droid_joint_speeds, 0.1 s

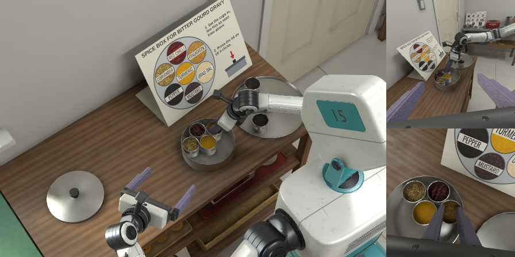R joints 59 8 -64 78 -139 80 32, 585 30 62, 39 20 -90, 45 -89 0, 29. L joints -24 60 56 117 124 -83 139, 365 332 322, 45 -77 -44, -85 -52 4, 128. Torso joints 334. Base. Camera -332 661 1785, 46 -27 -84, -54 -84 -2

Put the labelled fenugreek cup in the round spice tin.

[0.00, 0.00, 0.00, 0.00, 0.00, 0.00, 0.00, 0.81, 0.00, 0.00, 0.00, 0.00, 0.00, 0.00, 0.00, 0.00, 0.000, 0.000, 0.000, 0.00]
